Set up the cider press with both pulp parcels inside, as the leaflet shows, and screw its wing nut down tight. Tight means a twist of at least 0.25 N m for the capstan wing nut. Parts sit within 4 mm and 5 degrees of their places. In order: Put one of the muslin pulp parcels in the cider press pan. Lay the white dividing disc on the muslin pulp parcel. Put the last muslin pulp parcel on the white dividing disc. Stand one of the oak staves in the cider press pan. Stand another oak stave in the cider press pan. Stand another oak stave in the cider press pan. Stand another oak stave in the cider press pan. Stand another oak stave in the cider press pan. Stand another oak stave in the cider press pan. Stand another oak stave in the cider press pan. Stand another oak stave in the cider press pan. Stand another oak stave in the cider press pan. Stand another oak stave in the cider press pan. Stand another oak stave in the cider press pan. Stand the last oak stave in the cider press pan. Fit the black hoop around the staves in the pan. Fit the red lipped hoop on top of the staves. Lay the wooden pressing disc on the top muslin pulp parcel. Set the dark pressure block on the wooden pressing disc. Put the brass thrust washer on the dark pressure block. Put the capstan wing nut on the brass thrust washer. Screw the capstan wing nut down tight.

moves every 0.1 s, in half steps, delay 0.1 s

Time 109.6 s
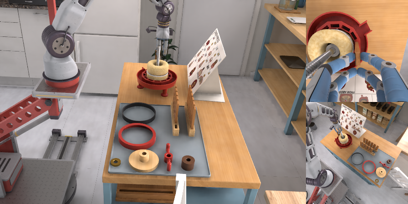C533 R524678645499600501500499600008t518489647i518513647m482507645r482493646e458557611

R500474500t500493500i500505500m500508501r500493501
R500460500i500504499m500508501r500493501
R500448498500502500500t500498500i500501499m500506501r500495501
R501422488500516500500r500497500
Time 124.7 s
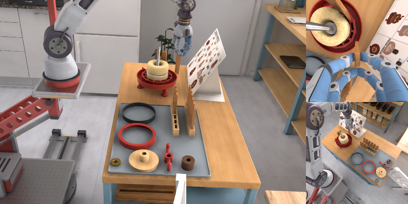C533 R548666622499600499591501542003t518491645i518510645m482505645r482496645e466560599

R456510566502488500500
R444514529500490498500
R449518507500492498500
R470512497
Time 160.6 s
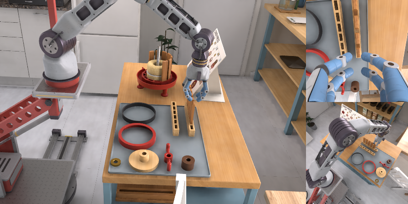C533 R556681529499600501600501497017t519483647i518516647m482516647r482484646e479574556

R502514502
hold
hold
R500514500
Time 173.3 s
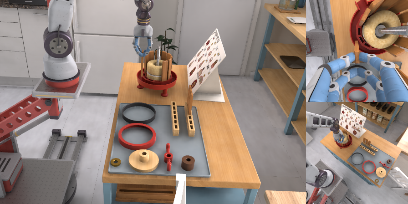C533 R498666614500600499600500500003t519491645i518510646m482505645r482496644e430541591

R520520558
R518516531
R508506512
hold
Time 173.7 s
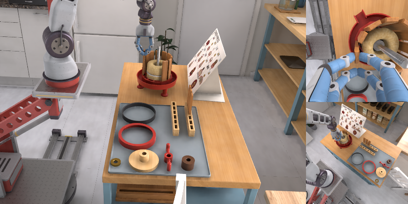C533 R500669624499600500600501500003t519491645i518510646m482505645r482496644e436544597

hold
hold
R504498499500496500500
R508498500498494498500
R506504499498494498500
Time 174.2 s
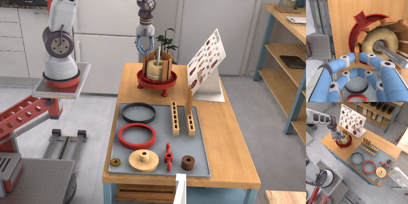C533 R501669624500600500600500501003t519491645i518510646m482505645r482496644e436544597

R502510500
R500520500
R500526500
R500530500
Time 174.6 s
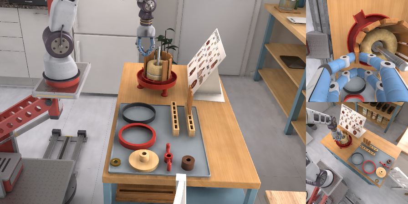C533 R502671624501600499600499503003t519491645i518510646m482505645r482496644e437544597

R500526500
R500516500
hold
hold
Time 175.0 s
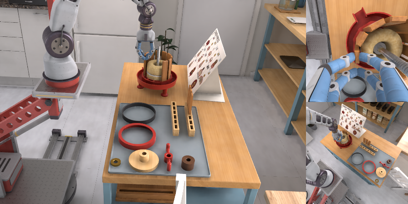C533 R502676624501600499600499503003t519491645i518510646m482505645r482496644e441546599

hold
Rt500516492i500475487m500478487r500522487
R500498500t500501500i500499500m500499500r500501500
Rt500499500i500501500m500501500r500499500
hold
Rt500500499i500500499m500500499r500500499
R500496500t500500499
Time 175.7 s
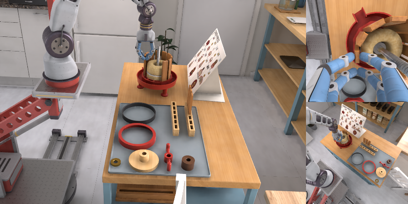C533 R502676624501600499600499503008t519488646i518512646m482507645r482493645e440546599

R500476500t500497500i500503500m500503500r500497500
R501452496t500496500i500503500
R512438482t500497500
R529442461500502500500m500505501r500494501
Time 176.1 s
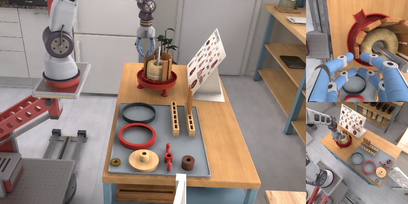C533 R502670623501600499600499503014t519485646i518515646m482509645r482491645e437544597

R553470430t500500501m500506501r500494501
R571500403t500499501
R583520385500502502500i500501501r500497501
R586522382
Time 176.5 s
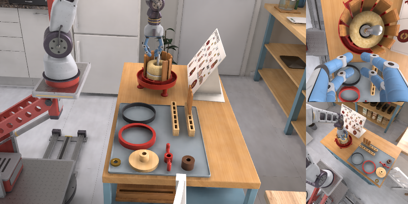C533 R515666605500600500600500502016t519484646i518516646m482515646r482485646e442545591

R586524380m500501500
R586524380r500499500
R587524378498502500500
R589524378
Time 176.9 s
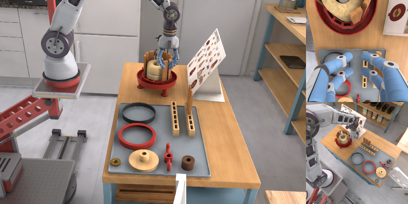C533 R533670581499600500600501501017t519484646i518517647m482516646r482484647e457552582

R588524380500502500500
R586524382
R581530387
R571536401498502498500
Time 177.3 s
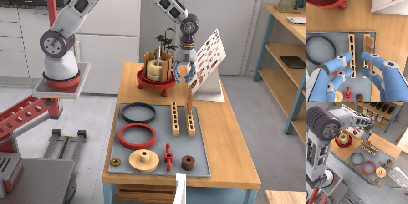C533 R550675557499600501600501500017t519484646i518517647m482516646r482484647e471563571

R549546435
R523550468498502500500
R506534491
R503514497
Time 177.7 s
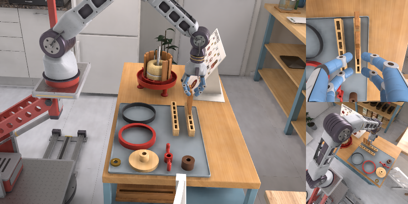C533 R557684548498600501600502499017t519484646i518517647m482516646r482484647e479572566

R500500500
hold
hold
hold
R500512500
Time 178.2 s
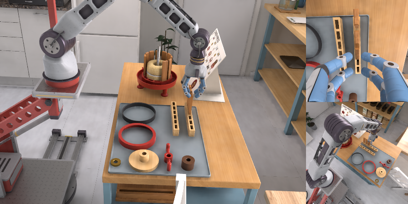C533 R557684548499600500600501499017t519484646i518517647m482516646r482484647e479571566

R500526500t499501500i500497499m500499500r500502500
R500536500t499505500i500494499m500496500r500505500
R500532500i500494500
R500520500t500505500m500496500r500505500
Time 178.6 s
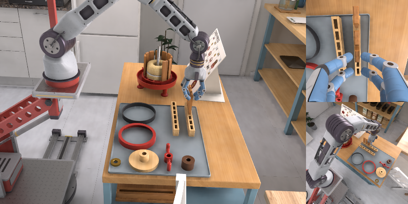C533 R557688548499600500600501499013t518485646i518514646m482515646r482485647e481573566

Rt500505500i500495500m500496500r500505500
Rt500499500i500500499m500496500r500505500
Ri500500499m500496500r500505500
Rm500495500r500505500
